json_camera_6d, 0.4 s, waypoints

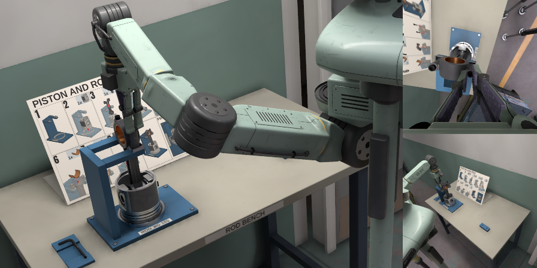R -162 -27 1497, 11 88 46, 67 28 -69, 10. Base. Camera 1711, -11 -88 -47
{"arm": {"position": [-0.162, -0.027, 1.497], "rotation": [0.732, -0.387, 0.560, 0.672, 0.279, -0.686], "gripper": 0.010}, "base": [0.000, 0.000, 0.000]}

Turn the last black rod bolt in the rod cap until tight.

{"arm": {"position": [-0.161, -0.027, 1.496], "rotation": [0.897, -0.288, 0.335, 0.429, 0.385, -0.817], "gripper": 0.000}, "base": [0.000, 0.000, 0.000]}
